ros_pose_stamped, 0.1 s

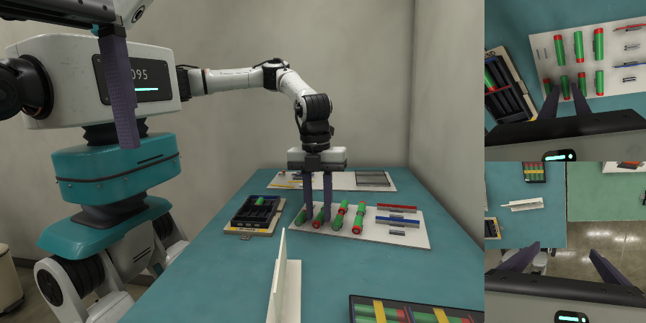R 371 -309 296, 0 0 -100, 0 -100 0, 128. L 488 172 30, 0 0 -100, 100 -1 0, 31. Base. Camera 633 -452 329, -47 85 -23, 88 46 -10
right_pose: {position: {x: 0.3715, y: -0.3093, z: 0.2962}, orientation: {x: -1.000, y: 0.000, z: 0.000, w: 0.000}}
right_gripper: {position: 0.1280}
left_pose: {position: {x: 0.4882, y: 0.1718, z: 0.0296}, orientation: {x: -0.709, y: -0.705, z: -0.001, w: 0.000}}
left_gripper: {position: 0.0313}
base: {forward: 0.0000, left: 0.0000, turn_left: 0.000}

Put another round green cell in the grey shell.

right_pose: {position: {x: 0.3717, y: -0.3091, z: 0.2972}, orientation: {x: -1.000, y: 0.000, z: 0.000, w: 0.000}}
left_pose: {position: {x: 0.4882, y: 0.1718, z: 0.0276}, orientation: {x: -0.709, y: -0.705, z: -0.002, w: -0.001}}
base: {forward: 0.0001, left: 0.0001, turn_left: 0.000}
